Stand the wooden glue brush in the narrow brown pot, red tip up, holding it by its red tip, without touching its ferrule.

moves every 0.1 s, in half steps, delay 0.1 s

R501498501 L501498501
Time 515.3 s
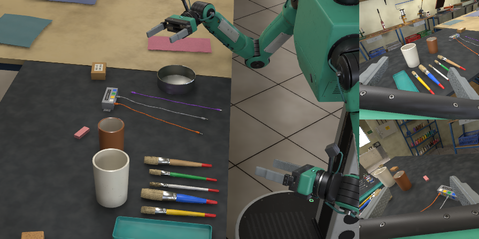C535 R493734713430514430434524571110e592786788 L563727537415510551550541576110e656783561

R501494501 L501494501
R501484501e500486500 L503484503e500486500
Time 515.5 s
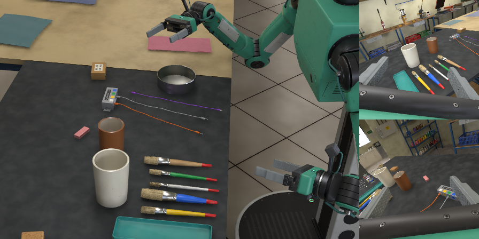C535 R493734713430515430434524571110e592786788 L563727537415510551550541576110e656783561

R503470503e503470500 L503468503e499470501
R503456503e500458500 L503456503e500458500
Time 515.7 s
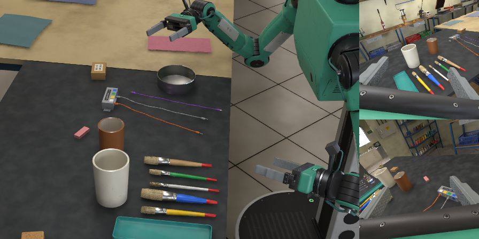C535 R493730713430515430434524571110e592783788 L563723537415510551550541576110e656780561

R504448501e494456500 L503448503e500454494
R501448501e493456499 L501448501e499454493
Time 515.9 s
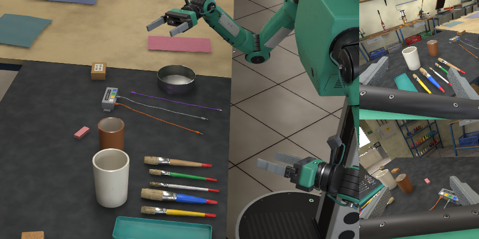C535 R493726713430514430434524571110e592780788 L563719537415510551550541576110e656778561

R501452501e496458499 L501452501e499456496
R501456501e499458499 L501454501e499458499
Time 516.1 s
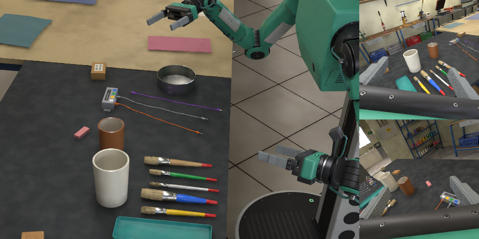C535 R493721713430515430434524571110e591775788 L563714537415510551551541576110e656772560

R503458503e500458500 L503456503e499460501
R503460503e501460501 L503458503e499460501
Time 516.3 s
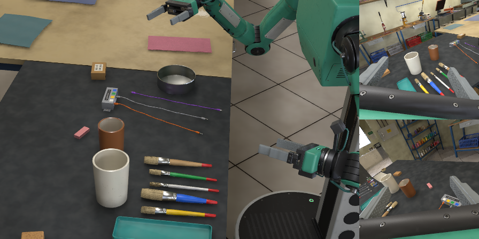C535 R493716713430515430434524571110e591771788 L563709537415510551550541576110e656768560

R501458501e500458500 L503458503e500460500
R501458501e500460500 L501458501e500458500
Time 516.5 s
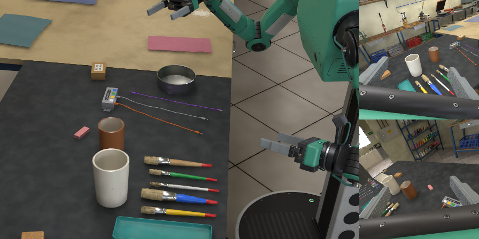C535 R493711713430515430434524571110e591764788 L563703537415510551550541576110e655761560

R501458501e500458500 L501458501e500458500
R503460503e503460500 L501458501e499458501
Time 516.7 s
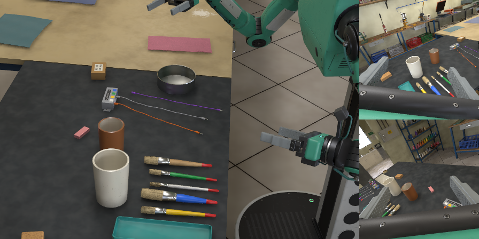C535 R493707713430515430434524571110e591762788 L563700537415510551550541576110e656759560

R503466503e506460500 L503464503e500462506
R503476503e508470500 L503476503e501470507
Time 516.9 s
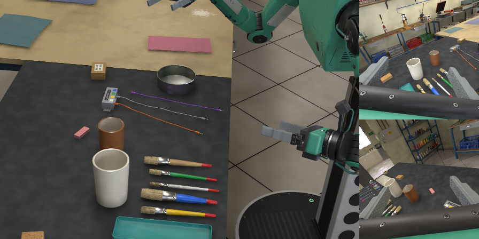C535 R493703713430515430434524571110e591757788 L563696537415510551550541576110e656754561

hold
hold
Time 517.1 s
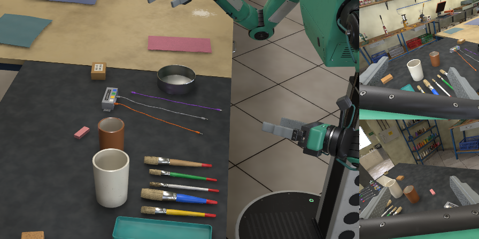C535 R493701713430515430434524571110e592754788 L563694537415510551550541576110e656751561

hold
R501496501
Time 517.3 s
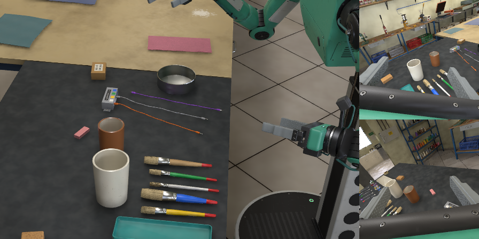C535 R493702713430515430434524571110e593753788 L563694537415510551550541576110e656751562

hold
L500502506499500499460
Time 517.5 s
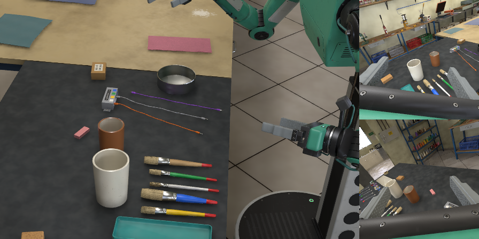C535 R493701713430515430434524571110e592753788 L563694537415510551550541576110e656751562

L486520517497496492460
L470542530496492482460
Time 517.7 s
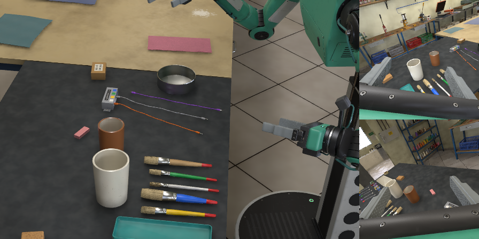C535 R493701713430515430434524571110e592753788 L563695538415511551551541576089e656751562

L459560544494490475463
L453568552494486469500
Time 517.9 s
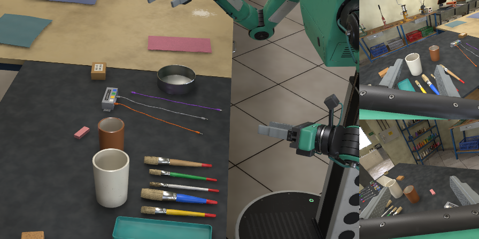C535 R493701713430515430434524571110e592753788 L557703543414522547552537577041e659751563

L455572557494484469500
L459572561496484470500e513502507
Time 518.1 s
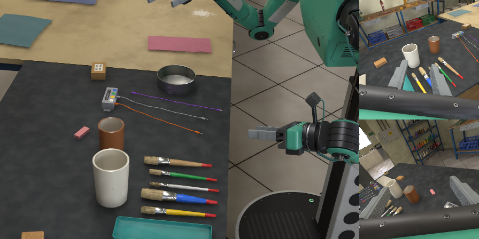C535 R493701713430515430434524571110e592753788 L553709547415531542551533579041e660751563

L462570564497484469500e503504506
L465568567499482470500e499502504
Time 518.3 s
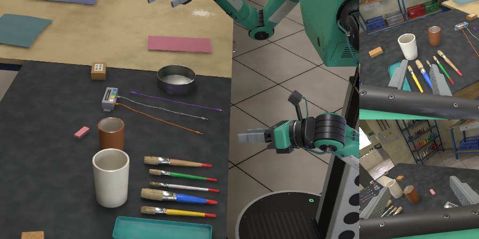C535 R493701713430515430434524571110e592753788 L548717554416540537550529582041e662751564

L468566569500480472500
L473566572501480473500
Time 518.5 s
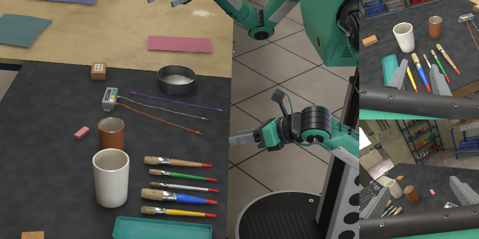C535 R493701713430515430434524571110e592753788 L543727563420552529546522586041e662751565

L478564574501480476500
L482564575503480477500
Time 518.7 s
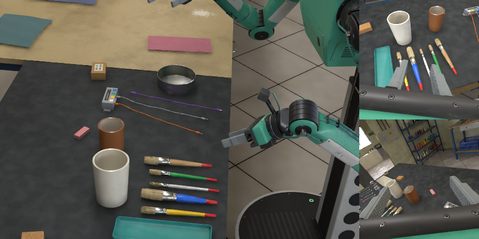C535 R493701713430515430434524571110e592753788 L541732569422558525543519589041e661752566

L486564576504478479500e461548571
L486564576504478482500e447570625
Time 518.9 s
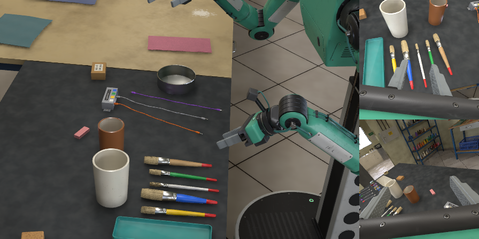C535 R493701713430515430434524571110e592753788 L539740577426564520537514592041e659755569

L489564576504478484500e448570663
L492566576504478487500e459554683
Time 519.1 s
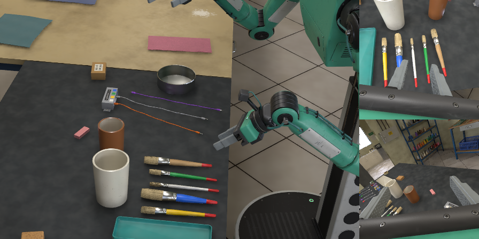C535 R493701713430515430434524571110e592753788 L537749587429569514527509596041e651766591

L496568575506478489500e472532695
L499570572507478490500e488510688
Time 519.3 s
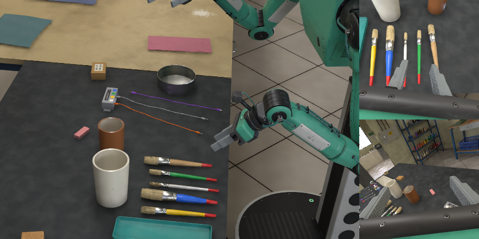C535 R493701713430515430434524571110e592753788 L536757595431572509520506598041e648770612

L500574568507480493500e515492650
L502570561506480494500e531486599
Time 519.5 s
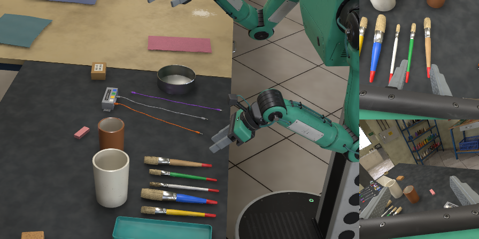C535 R493701713430514430434524571110e593753788 L536765603433574506512503599041e650769630

L504556547506484497500e537488545
L504540530503490500500e531494508
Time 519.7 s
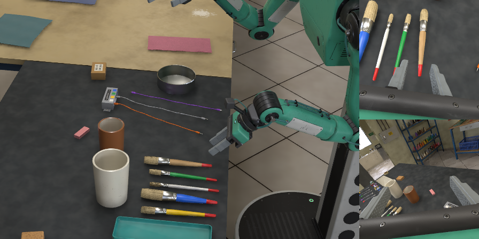C535 R493701713430514430434524571110e593753788 L536771608433574504507501600041e652768634

L503520511e517498497
L503506503e503500497
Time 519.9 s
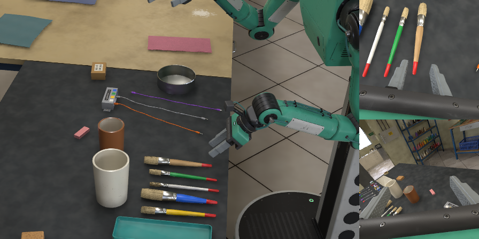C535 R493701713430514430434524571110e593753788 L537775611433574502504501600041e656767635

Le499500499
L501498499
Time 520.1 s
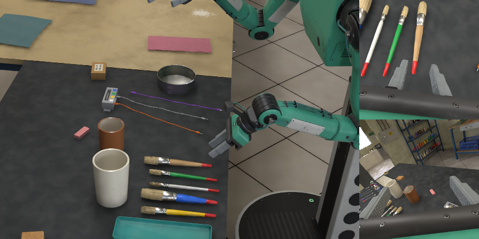C535 R493701713430514430434524571110e592753788 L537775611433574502504501600041e657767635

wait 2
L503498497
L504496496
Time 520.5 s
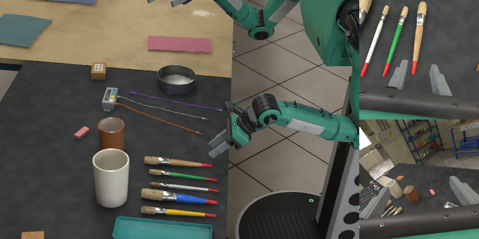C535 R493701713430514430434524571110e592753788 L537775611433574502504501600041e657767635

hold
hold
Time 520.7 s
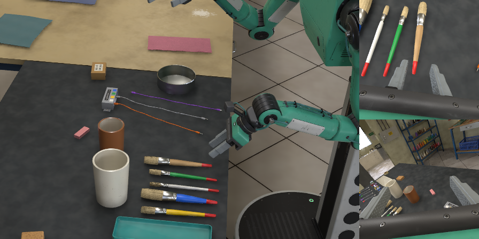C535 R493701713430514430434524571110e592753788 L537774610433574502504501600041e657767635

L493520496503498500500
L483542494503496500500
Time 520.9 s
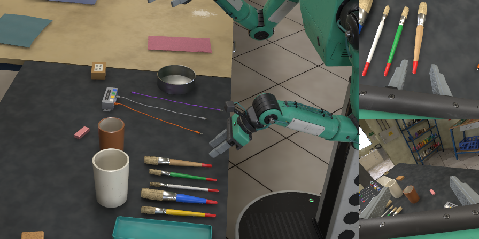C535 R493701713430514430434524571110e592753788 L537775610433574502504501600041e656767635

L480554494e494502497
L484552496500498500500e499502493
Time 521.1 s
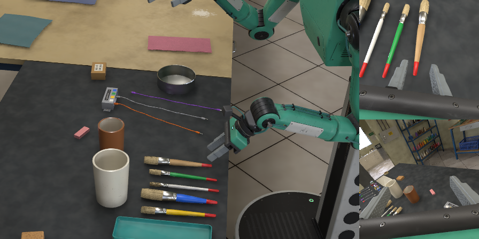C535 R493701713430514430434524571110e592753788 L534780610433574502502499600041e656767635

L491540494
L497522497
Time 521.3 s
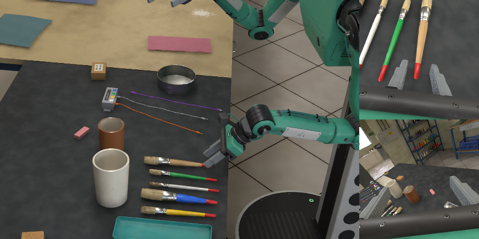C535 R493701713430515430434524571110e592753788 L533785609433575502502500600041e656767635

L501508499
hold
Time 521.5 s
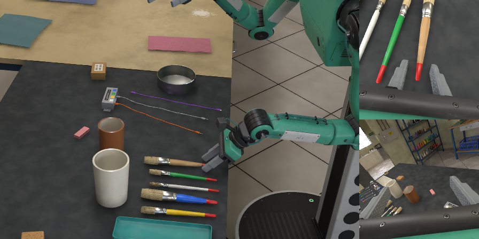C535 R493701713430514430434524571110e592753788 L532788609433574502502500600041e656767635

L503502500
hold
L503502500501500499460
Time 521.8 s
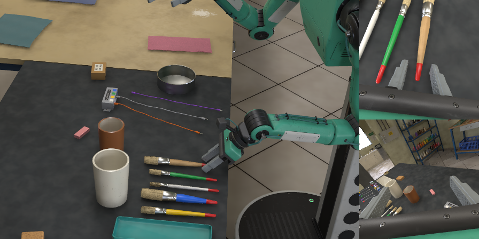C535 R493701713430514430434524571110e592753788 L532788609433574501502500600041e656767635

hold
hold
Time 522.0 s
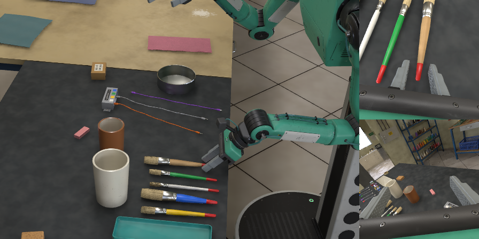C535 R493701713430514430434524571110e592753788 L532788609433574501502500600025e656767635

hold
L501500501
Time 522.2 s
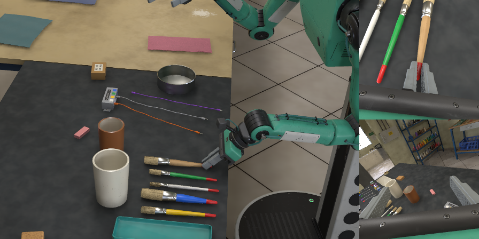C535 R493701713430514430434524571110e592753788 L532788609433574501502500600009e656767635

L501488501
L501470499
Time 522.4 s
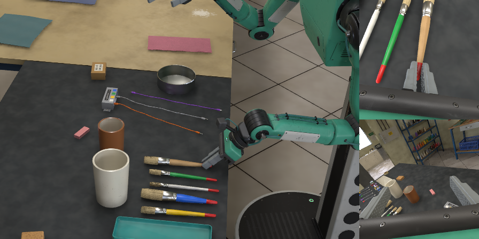C535 R493701713430514430434524571110e592753788 L532788609433575502502499600008e656767635

L501440499e480504497
L501416499e470504493
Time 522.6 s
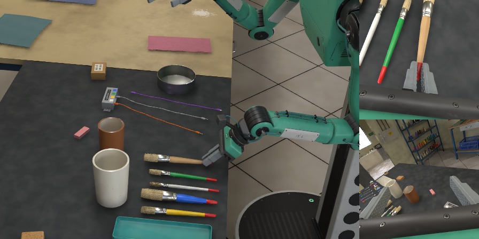C535 R493701713430514430434524571110e592753788 L532781609434575502502499600008e654768635

L501402499e458506494
L501404499e450506493
